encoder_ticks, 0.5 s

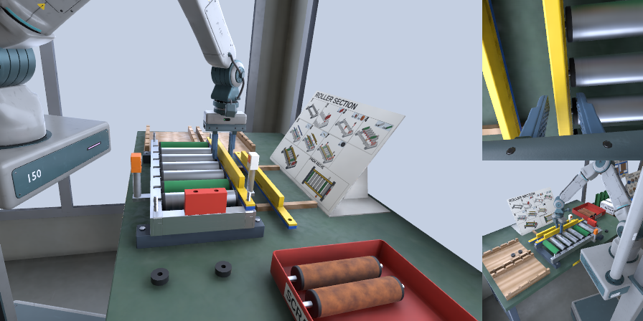R joints -2 45 37 108 -41 40 -48, 483 249 88, 0 1 -100, -93 -38 -1, 35. Torso joints 571. Base. Camera 601 -544 367, -7 94 -34, 99 11 9
2021,2565,2466,3281,1581,2499,1497,35,571,0,0,2048

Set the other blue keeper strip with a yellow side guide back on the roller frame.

2043,2540,2514,3208,1637,2598,1437,35,571,0,0,2048
